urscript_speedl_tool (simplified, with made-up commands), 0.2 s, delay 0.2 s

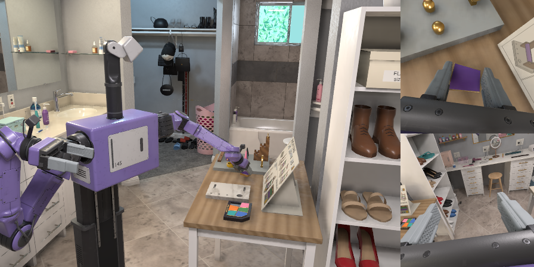R -314 327 856, 98 19 -7, -8 2 -100, 94. L 280 760 1841, 47 73 50, 73 1 -69, 49. Base. Camera 809, 0 28 96, 100 -1 0

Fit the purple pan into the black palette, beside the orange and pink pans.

right: speedl(in_tool([0.000, 0.000, 0.000, 0.00, 0.00, 0.00]), a=5)
right: rq_move(0)
left: speedl(in_tool([-0.015, 0.042, -0.110, -0.52, 0.01, 0.51]), a=5)
left: rq_move(139)
set_base([0.000, 0.000, 0.00])
